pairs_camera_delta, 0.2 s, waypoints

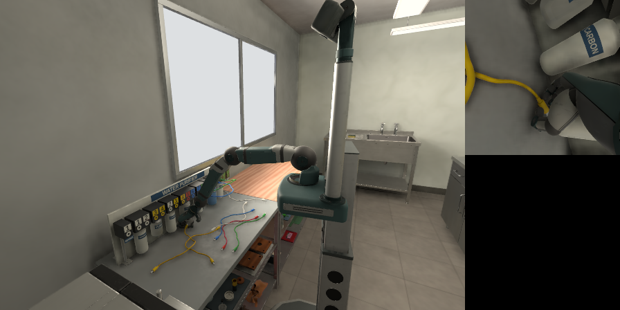R -289 456 1368, 4 85 52, -100 3 2, 9, tips 17 30 107, 18 64 107, 6 43 75. Base. Camera 768, -4 -97 -25

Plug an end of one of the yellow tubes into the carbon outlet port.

position x=+0 y=+1 z=+0 rotation rx=-0.1 ry=-0.1 rz=-0.1 grip=-2 thumb thumb_x=+0 thumb_y=+3 thumb_z=-1 index index_x=+0 index_y=-2 index_z=+0 middle middle_x=+0 middle_y=+0 middle_z=+0 | base forward=+0 left=+0 turn_left=+0.0
